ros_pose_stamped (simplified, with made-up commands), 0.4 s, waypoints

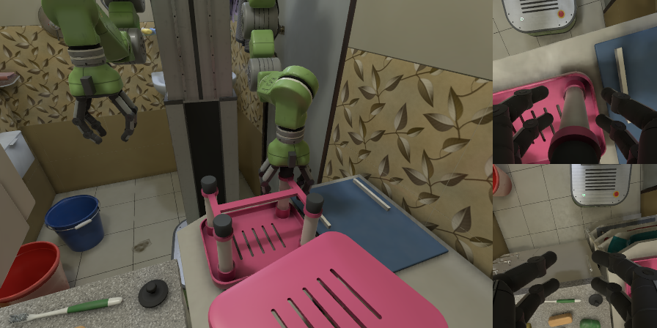R 335 -203 232, 0 0 -100, 0 100 0, 39, tips 18 -28 147, 18 27 146, -18 27 146, -18 -27 146. L 428 182 81, 0 0 -100, 14 99 0, 60, tips 18 38 147, 18 -39 147, -18 -34 147, -18 34 147. Base. Camera 901 2 487, -82 15 -55, 18 98 -1
right_pose: {position: {x: 0.3346, y: -0.2032, z: 0.2322}, orientation: {x: 0.000, y: 1.000, z: 0.001, w: 0.002}}
right_gripper: {position: 0.0394}
right_thumb: {thumb_x: 0.0184, thumb_y: -0.0280, thumb_z: 0.1465}
right_index: {index_x: 0.0184, index_y: 0.0275, index_z: 0.1463}
right_middle: {middle_x: -0.0184, middle_y: 0.0275, middle_z: 0.1463}
right_ring: {ring_x: -0.0184, ring_y: -0.0275, ring_z: 0.1463}
left_pose: {position: {x: 0.4276, y: 0.1819, z: 0.0809}, orientation: {x: -0.068, y: -0.998, z: -0.001, w: 0.003}}
left_gripper: {position: 0.0602}
left_thumb: {thumb_x: 0.0184, thumb_y: 0.0377, thumb_z: 0.1469}
left_index: {index_x: 0.0184, index_y: -0.0386, index_z: 0.1469}
left_middle: {middle_x: -0.0184, middle_y: -0.0344, middle_z: 0.1474}
left_ring: {ring_x: -0.0184, ring_y: 0.0344, ring_z: 0.1471}
base: {forward: 0.0000, left: 0.0000, turn_left: 0.000}

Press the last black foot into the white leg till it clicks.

right_pose: {position: {x: 0.3330, y: -0.2036, z: 0.2326}, orientation: {x: 0.000, y: 1.000, z: 0.001, w: 0.002}}
right_gripper: {position: 0.0399}
right_thumb: {thumb_x: 0.0184, thumb_y: -0.0282, thumb_z: 0.1465}
right_index: {index_x: 0.0184, index_y: 0.0282, index_z: 0.1464}
right_middle: {middle_x: -0.0184, middle_y: 0.0282, middle_z: 0.1464}
right_ring: {ring_x: -0.0184, ring_y: -0.0282, ring_z: 0.1464}
left_pose: {position: {x: 0.4267, y: 0.1812, z: 0.0580}, orientation: {x: -0.067, y: -0.998, z: -0.001, w: 0.001}}
left_gripper: {position: 0.0513}
left_thumb: {thumb_x: 0.0184, thumb_y: 0.0337, thumb_z: 0.1469}
left_index: {index_x: 0.0184, index_y: -0.0336, index_z: 0.1469}
left_middle: {middle_x: -0.0184, middle_y: -0.0355, middle_z: 0.1473}
left_ring: {ring_x: -0.0184, ring_y: 0.0336, ring_z: 0.1471}
